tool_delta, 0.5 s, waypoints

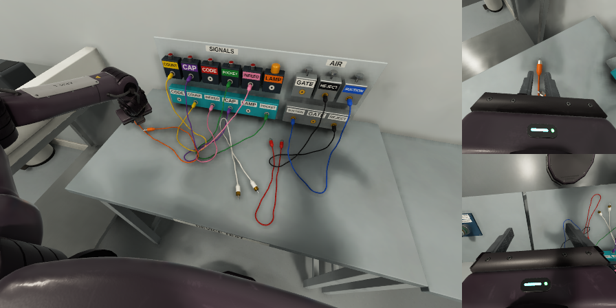R 442 202 113, 0 100 0, -97 0 24, 110. L -390 525 594, -42 77 49, 76 0 65, 23. Base. Head 14 52. Camera 583, 0 79 61, 100 0 0

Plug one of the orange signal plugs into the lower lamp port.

R500500500500500500500 L501502556501499500500 B500500500 E500500
